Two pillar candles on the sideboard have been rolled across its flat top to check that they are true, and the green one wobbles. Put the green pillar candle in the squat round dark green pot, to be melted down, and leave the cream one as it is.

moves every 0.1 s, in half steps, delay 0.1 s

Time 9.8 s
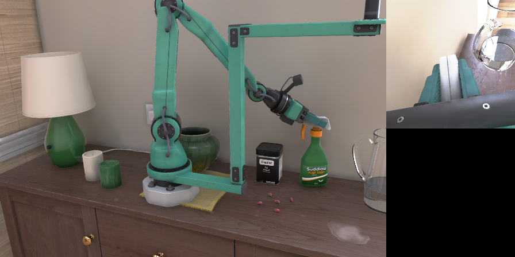C517 R596580510588547503503500400024

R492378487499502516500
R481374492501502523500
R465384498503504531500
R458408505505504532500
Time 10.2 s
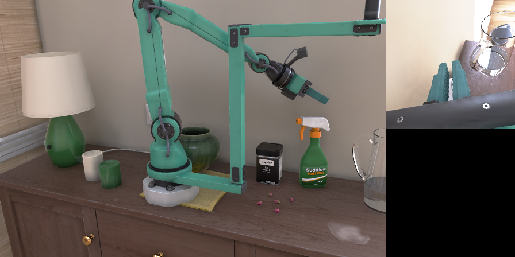C517 R595561508584554501502499400000

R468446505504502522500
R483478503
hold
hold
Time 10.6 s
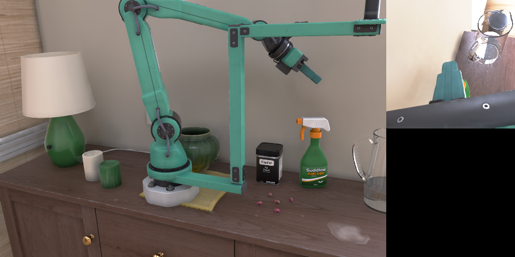C517 R589549508576565502501501400000

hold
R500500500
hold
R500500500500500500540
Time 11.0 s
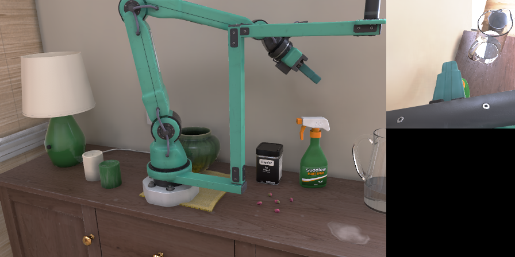C517 R589549508576565502501501400000

R502500501501500503540
R506502502499500509540
R509510504499500519537
R512520503500498529500
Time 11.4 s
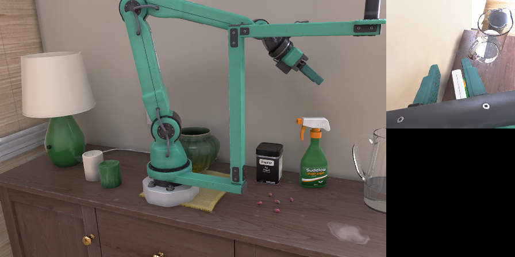C517 R589549508575567502501502400041

R509530504500498536500
R508536503499498540500
R505538503498498542500
R503540502498498542500
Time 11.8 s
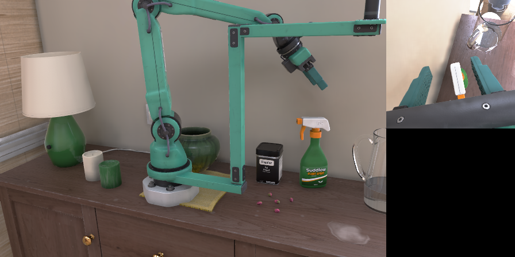C517 R591553509560580502501501400060

R501540503498498542500
R498542503500498543500
R496540502500498543500
R494540501498500545500
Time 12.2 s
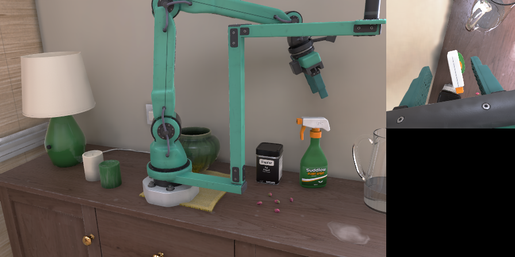C517 R591560510538592501502500400060

R493538500498498542500
R493538500499498540500
R494532501498498535500
R496526499500500529500
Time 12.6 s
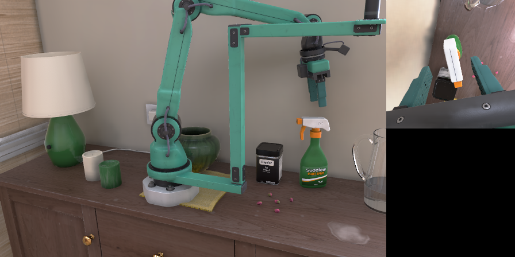C517 R590567510514599500503500400060

R497516501499500519500
hold
hold
hold
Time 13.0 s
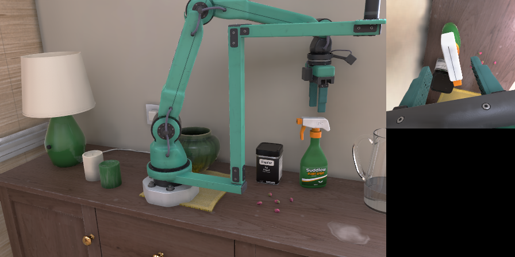C517 R590570510500600500503500400060

R500500500499500497480
R503506499501500488500
R506512499501500477500
R510522500501500460500
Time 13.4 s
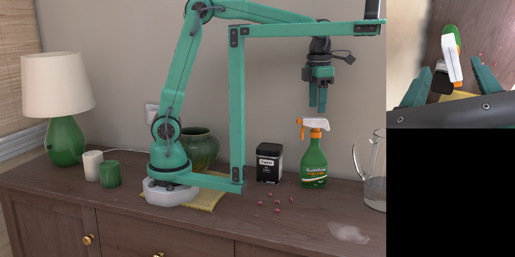C517 R590571510503600500503500400060

R514530500502500443500
R516532498502500433500
R514530500503500432500
R513526499503500432500
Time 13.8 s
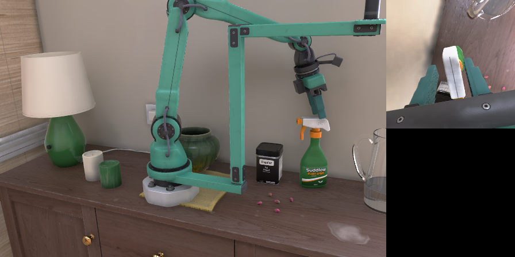C517 R592576510535594501503500400040

R512524501502500433500
R510520500502500436500
R507516500503500439500
R507514500502500441500
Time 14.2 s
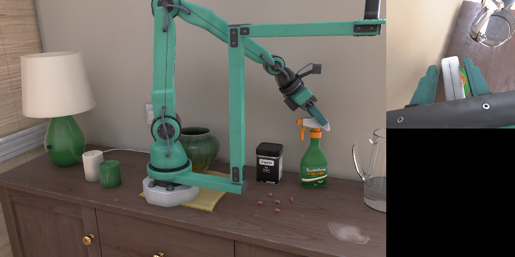C517 R594580510568573502503500400040

R506510499502500448500
R503506499500500457500
R503502499501500470500
R502500501501500484460
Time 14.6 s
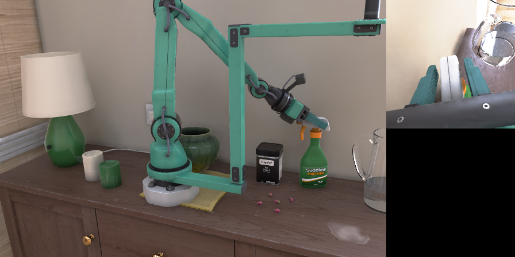C517 R595582509586551503503500400040

hold
hold
R500500500
hold
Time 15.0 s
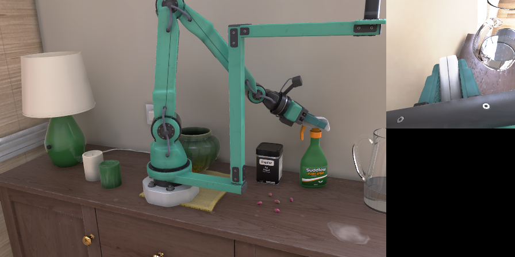C517 R595582510589546503503500400024

hold
R501484498
R501462496499500502500
R503424492497500505500
R502392489497500508500
R495370489498502513500
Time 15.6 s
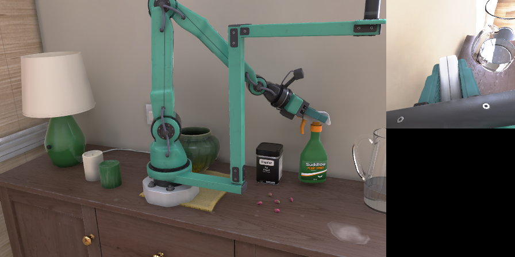C517 R595575509587549502503499400024

R483366493499502519500
R467376499504502527500
R452394506506504533500
R440420517510504538500
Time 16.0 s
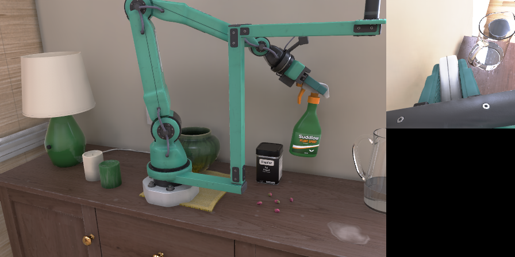C517 R592554508579561501502500400024

R433444524511506541500
R425470531512506542500
R420486535512508542500
R416498542511508544500
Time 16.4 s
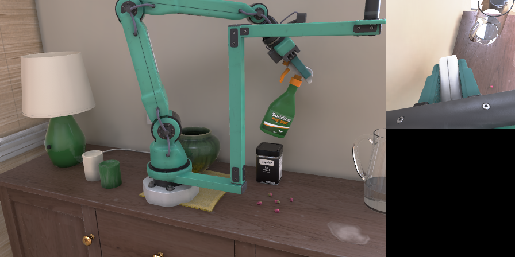C517 R580545512561579504497507400024

R411506546511510544500
R402510554510510546500
R393514561508512544500
R385518567506512545500
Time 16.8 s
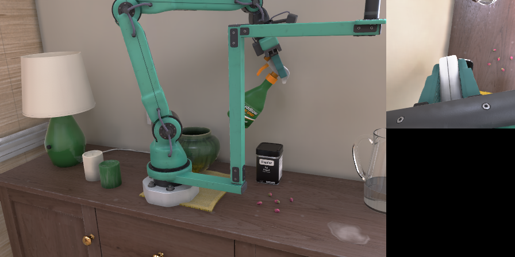C517 R564546520540592506489512401024

R378520569504512544500
R373520573500510539500
R371520572498508535500
R369520571494504530500
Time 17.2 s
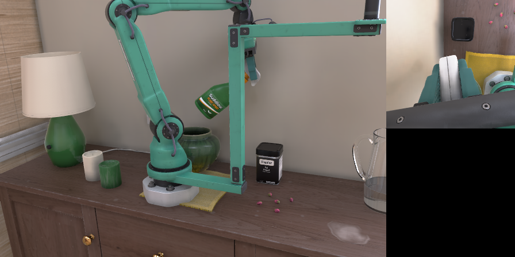C517 R544549531518598507480511403024

R368520570492500526500
R365516567491492520500
R365512563492484516500
R369508558492476512500
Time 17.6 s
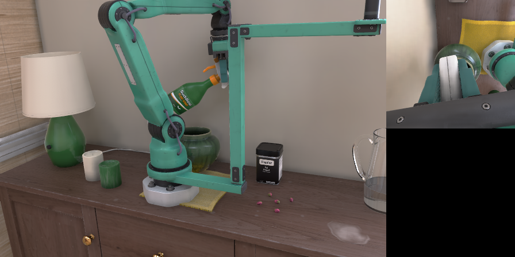C517 R522552542505600504479505402024

R373508551493472507500
R377506542494468505500
R378504533496466502500
R379502524496464502500
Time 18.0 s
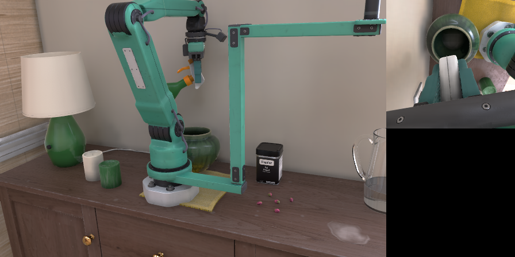C517 R501553551501600501495501400024

R382500517497462501500
R383500508497462501500
R385502494497462501500
R387504481497462501500
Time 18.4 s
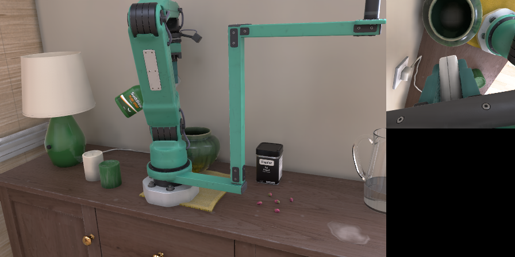C517 R480553553500600500517500401024

R394508467496460499500
R403512454492458497500
R420524440489458495500
R439544429486458493500
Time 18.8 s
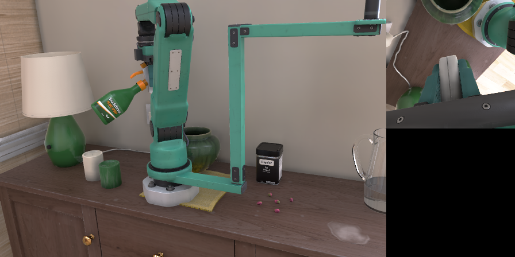C517 R462555547501600497540497408024

R465570435485464490500
R488598451487472491500
R504604473490482493500
R513592492
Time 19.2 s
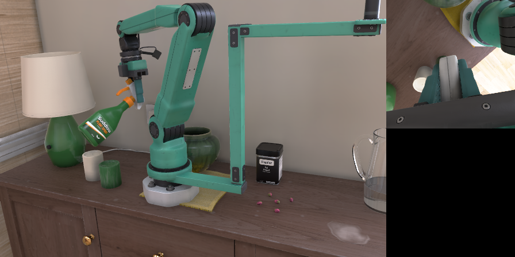C517 R454567535508599491556488418024

R515564503
R513534506
hold
hold
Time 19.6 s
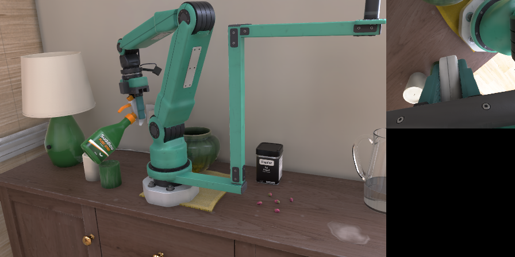C517 R454578534509599489557486419024

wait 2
R510496510498498503500
R512500508496502502500
R514506505494506501500
R516520501494514498500
R518536498492518497500
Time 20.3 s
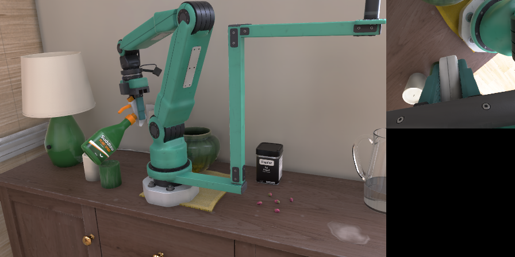C517 R454579534510599489556485419024

R518544498492518497500
R516540501494512498500
R515528503493512500500
R514510505494516498500
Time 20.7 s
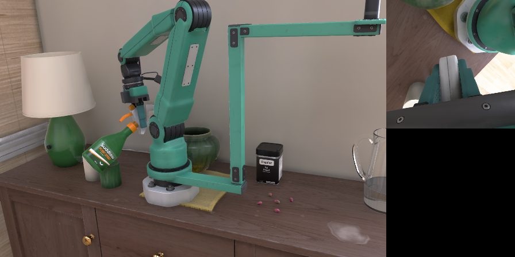C517 R456586532512598486547482413024

R514498505495522497500
R514490505495528497500
R515486503495534494500
R516484501494538491500
